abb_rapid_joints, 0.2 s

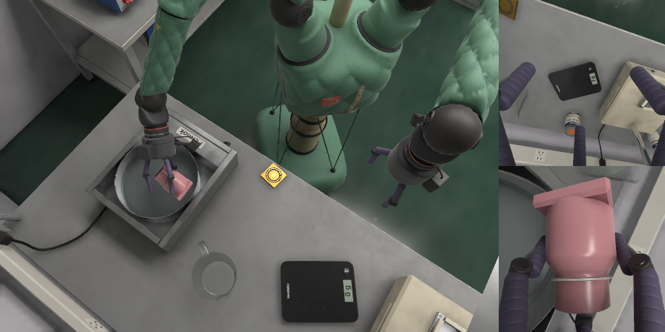R joints 64 -10 63 75 -100 -36 105, 411 -598 982, 78 -6 -63, 57 50 65, 67. L joints -32 41 5 67 -17 78 37, 556 -83 1189, 0 0 -100, 0 100 0, 102. Torso joints 279. Camera 738 -428 1902, -35 7 -93, 18 98 1
T_ROB_R: MoveAbsJ [64.3,-9.9,62.5,74.7,-99.8,-36.4,104.9], vmax, fine, tool0;
T_ROB_R: g_MoveTo 67.4;
T_ROB_L: MoveAbsJ [-32.2,41.5,4.6,67.2,-17.2,78.2,37.5], vmax, fine, tool0;
T_ROB_L: g_MoveTo 102.0;
Set_torso [278.9];

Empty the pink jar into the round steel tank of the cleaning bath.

T_ROB_R: MoveAbsJ [67.2,-5.6,61.6,72.5,-98.2,-45.1,106.8], vmax, fine, tool0;
T_ROB_R: g_MoveTo 55.1;
